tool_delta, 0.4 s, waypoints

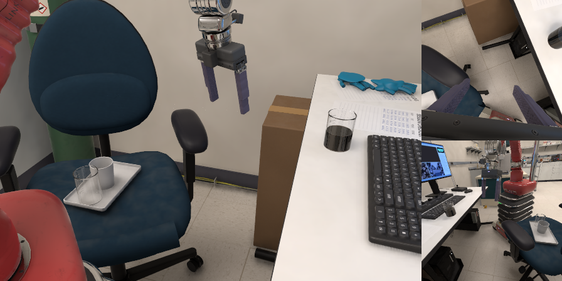R 49 384 938, 18 97 15, 67 -1 -74, 104. Camera 1247, 0 47 88, 100 -1 0

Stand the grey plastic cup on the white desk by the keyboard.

R406385501506487472500
